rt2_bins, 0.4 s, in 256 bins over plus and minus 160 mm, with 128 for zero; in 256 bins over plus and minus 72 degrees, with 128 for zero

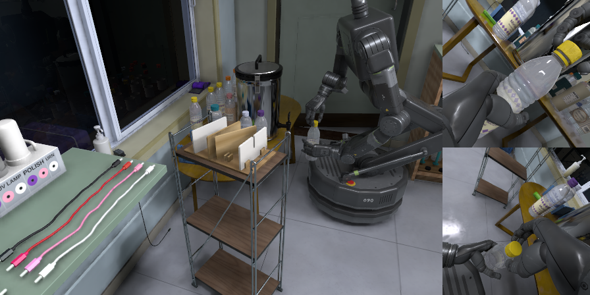R 267 73 548, -1 0 -100, 77 64 -1, 36, tips 15 21 124, 24 72 125, 7 73 125, -10 40 66, -21 39 59. L 285 39 419, 48 -88 0, -88 -48 0, 33, tips 18 -20 125, 24 -78 128, 3 -57 120, -14 -61 120, -28 -92 108. Base. Camera 537 1562 1278, 13 -85 -51, -99 -11 -6

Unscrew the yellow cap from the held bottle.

0 127 128 128 128 128 118 160 128 128 128 128 128 128 128 128 128 128 128 128 128 128 129 134 133 128 128 128 155 206 128 128 128 128 128 128 128 128 128 128 128 128 128 128 128 128 128 128
